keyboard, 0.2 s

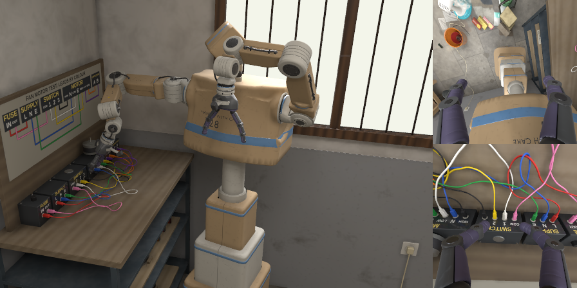R -517 837 1700, -43 90 8, -19 0 -98, 51, tips 0 -34 146, 0 33 146. L 42 529 1357, 0 100 0, -90 0 44, 126, tips 0 75 146, 0 -74 147. Base. Camera 981, 1 38 92, 100 -3 0

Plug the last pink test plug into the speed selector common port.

esc
